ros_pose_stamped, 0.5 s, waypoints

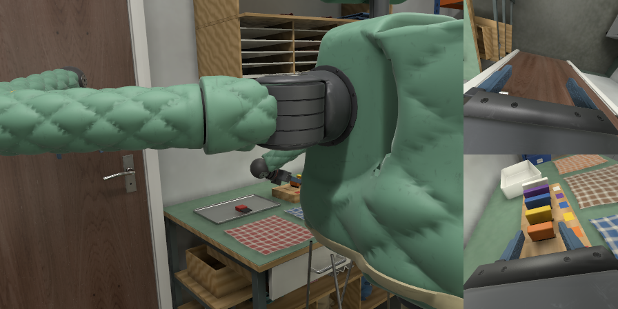R 821 -451 879, 2 -91 -42, -100 -2 0, 69. L 755 467 1159, 0 0 -100, 0 100 0, 110. Base. Camera -430 707 1346, 82 -54 -19, -56 -83 -6
right_pose: {position: {x: 0.8207, y: -0.4507, z: 0.8790}, orientation: {x: 0.602, y: -0.589, z: 0.386, w: 0.377}}
right_gripper: {position: 0.0689}
left_pose: {position: {x: 0.7550, y: 0.4669, z: 1.1589}, orientation: {x: 0.000, y: -1.000, z: 0.001, w: 0.001}}
left_gripper: {position: 0.1100}
base: {forward: 0.0000, left: 0.0000, turn_left: 0.000}

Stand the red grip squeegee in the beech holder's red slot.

right_pose: {position: {x: 0.8212, y: -0.4093, z: 0.9065}, orientation: {x: 0.631, y: -0.577, z: 0.365, w: 0.369}}
left_pose: {position: {x: 0.7549, y: 0.4671, z: 1.1589}, orientation: {x: 0.000, y: -1.000, z: 0.000, w: 0.001}}
base: {forward: 0.0001, left: 0.0001, turn_left: 0.000}
